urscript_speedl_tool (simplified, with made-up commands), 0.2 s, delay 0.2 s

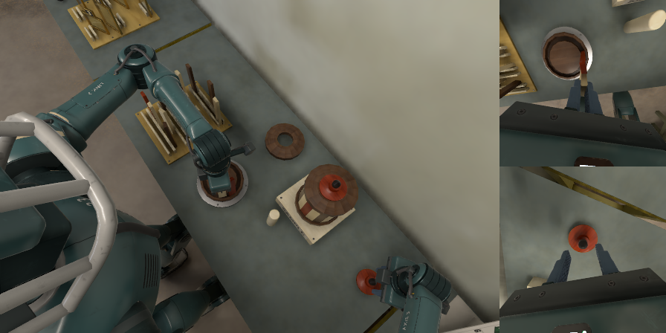R 368 797 -11, 0 100 0, -36 0 -93, 47. L -68 701 240, -1 100 0, 23 0 -97, 9. Base. Camera 871, 2 93 38, 100 -2 0

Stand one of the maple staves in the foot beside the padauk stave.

right: speedl(in_tool([0.000, 0.000, 0.000, 0.00, 0.00, 0.00]), a=5)
right: rq_move(146)
left: speedl(in_tool([0.011, -0.003, 0.011, 0.00, 0.00, 0.00]), a=5)
left: rq_move(254)
set_base([0.000, 0.000, 0.00])
